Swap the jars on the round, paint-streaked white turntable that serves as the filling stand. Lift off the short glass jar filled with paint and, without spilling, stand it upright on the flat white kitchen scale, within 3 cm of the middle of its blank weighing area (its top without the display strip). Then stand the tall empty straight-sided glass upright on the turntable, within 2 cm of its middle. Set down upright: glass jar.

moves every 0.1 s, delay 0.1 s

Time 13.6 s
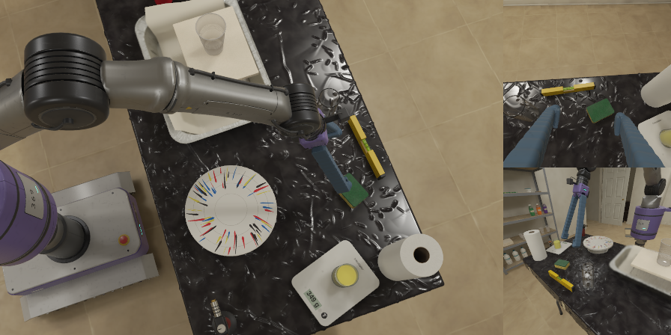C574 R560820351536593504514499401129e429668334

R495498553501493500500
R495497552501493500500
R495498552501494500500
R495499553501494500500
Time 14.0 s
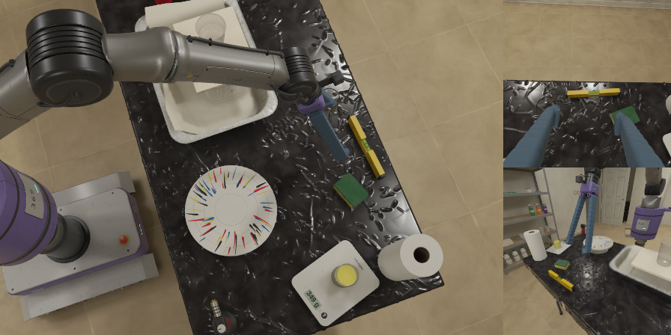C574 R558820374535593507523499403129e428670345

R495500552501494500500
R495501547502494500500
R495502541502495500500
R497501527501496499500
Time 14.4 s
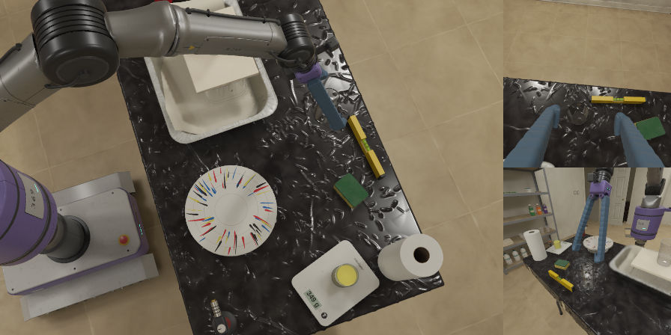C574 R556821395534593510531499405129e428674354

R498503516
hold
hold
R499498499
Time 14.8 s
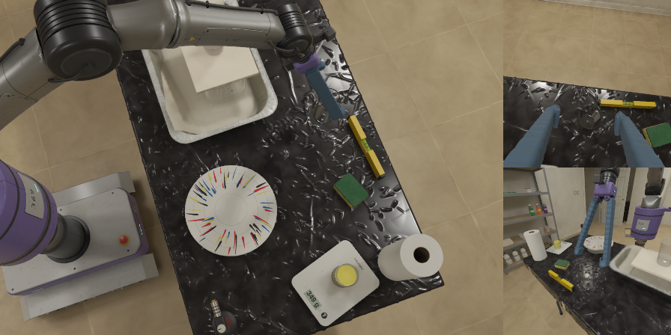C574 R555822399535593511532499405129e428675356

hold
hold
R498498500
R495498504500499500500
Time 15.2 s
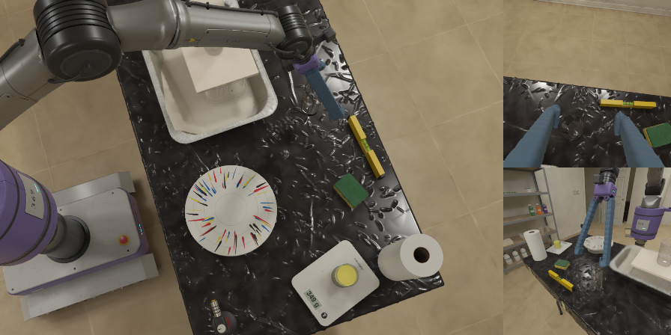C574 R555822399535593512533500405129e428674356

R491499508
R487503513500498500500
R486508515
R489518511500498500500
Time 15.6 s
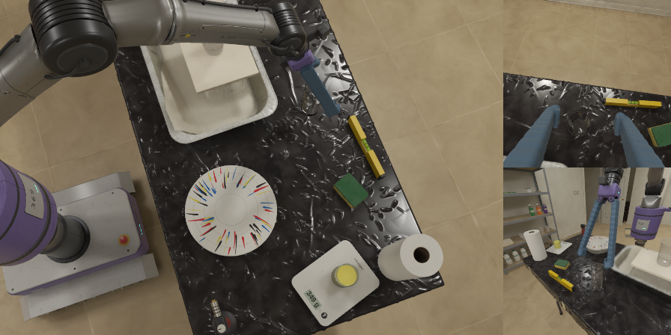C574 R550824404534593512535500406129e426673359

R493527506
R497531501
R499530500
R499522500501500500500
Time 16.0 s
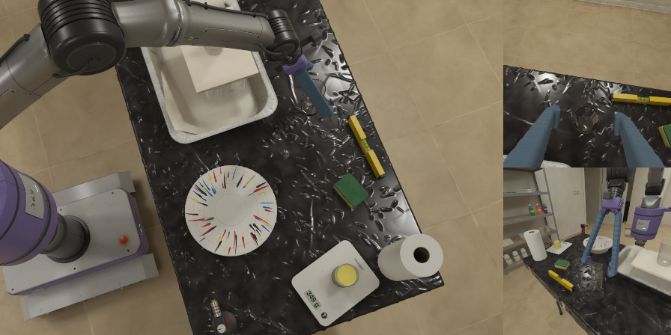C574 R549837406534593513536499407129e429679361

R499515499
R499505499
R499500500
hold
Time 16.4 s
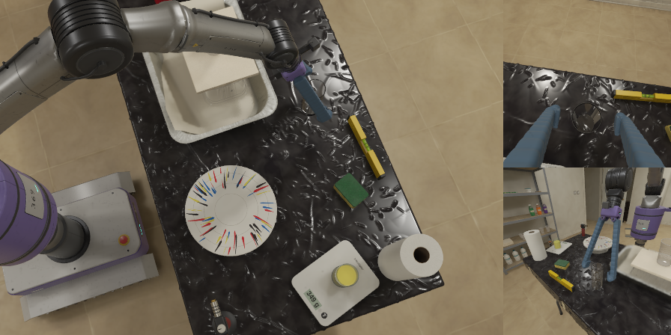C574 R549842406534593513536500407129e430681361

hold
R499498500500500500460
R499498500500500500460
R499498500500500500460
R500498500500500500460
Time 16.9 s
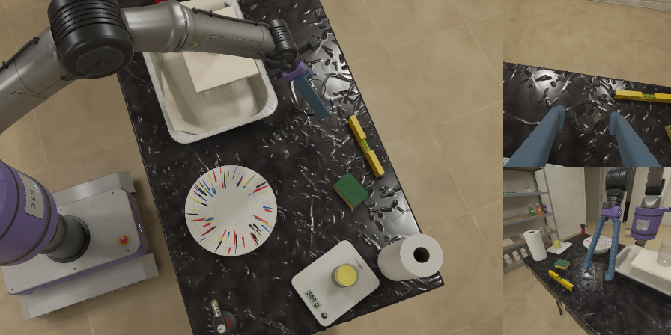C574 R549842406534593513536500407088e430682361

R500497499500500500460
R499498499500500500460
R499498499500500500490
R499498500500500500490
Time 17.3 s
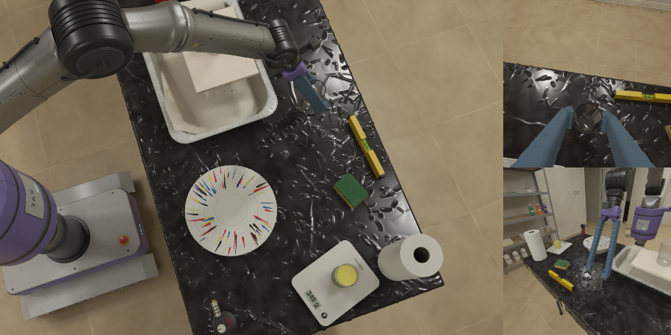C574 R549842406534593513536500407064e430682361

R499494500500500500490
R499486500
R500473500
R499461500
